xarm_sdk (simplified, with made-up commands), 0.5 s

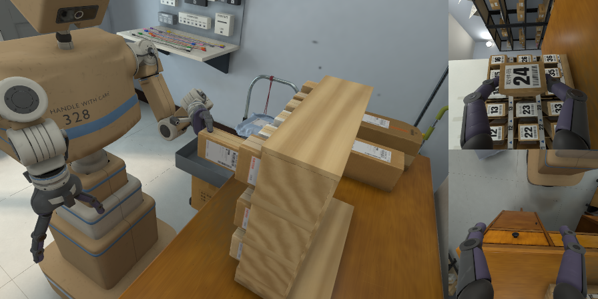R 349 -280 406, 0 0 -100, 0 100 0, 126, tips 0 -74 146, 0 74 147. L 496 34 530, 71 -71 -1, 0 1 -100, 65, tips 0 40 146, 0 -41 146. Base. Camera 787 -456 915, -36 73 -58, 86 50 8
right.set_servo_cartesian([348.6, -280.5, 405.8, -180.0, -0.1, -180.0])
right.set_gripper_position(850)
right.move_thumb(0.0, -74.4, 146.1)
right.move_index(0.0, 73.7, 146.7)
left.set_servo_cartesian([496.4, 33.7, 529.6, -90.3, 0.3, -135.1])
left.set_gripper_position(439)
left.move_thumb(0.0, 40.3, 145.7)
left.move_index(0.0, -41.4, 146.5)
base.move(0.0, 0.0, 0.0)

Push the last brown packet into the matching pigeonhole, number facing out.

right.set_servo_cartesian([349.1, -280.4, 405.7, -180.0, 0.0, -180.0])
right.move_index(0.0, 73.6, 146.7)
left.set_servo_cartesian([579.5, 33.1, 531.5, -90.1, 0.6, -135.3])
left.set_gripper_position(339)
left.move_thumb(0.0, 6.3, 136.0)
left.move_index(0.0, 7.7, 128.5)
